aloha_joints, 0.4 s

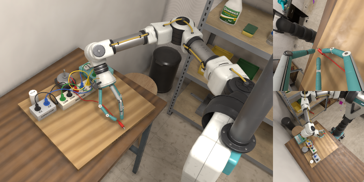R joints 92 38 -97 98 131 -93 76, 412 -95 884, -67 22 -71, 68 -21 -71, 25, tips 0 -19 200, 17 9 200, -17 10 200. Torso joints 317. Camera 64 488 1807, 30 -60 -74, -81 -57 13
[1.598, 0.662, -1.694, 1.708, 2.280, -1.618, 1.319, 0.15, 0.000, -0.019, 0.200, 0.017, 0.009, 0.200, -0.017, 0.010, 0.200, 0.317]

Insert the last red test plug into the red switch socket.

[1.583, 0.661, -1.697, 1.704, 2.270, -1.613, 1.311, 0.15, 0.000, -0.019, 0.200, 0.016, 0.009, 0.200, -0.017, 0.010, 0.200, 0.317]
